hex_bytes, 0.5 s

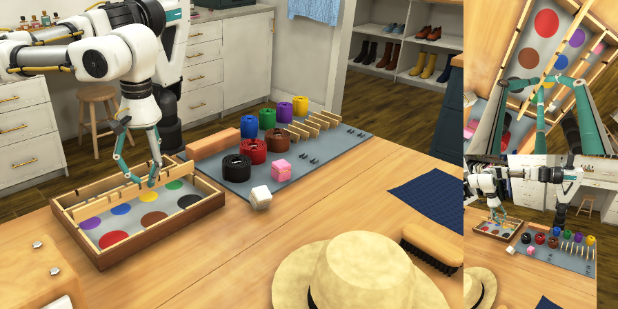R -187 467 708, -2 100 2, -67 -3 75, 10, tips 0 -8 199, 12 6 199, -11 6 200. Base. Camera 543, 0 49 87, 100 1 0

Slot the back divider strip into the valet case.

7FE7F487D860827826FFF800800800800800800800800800800800800
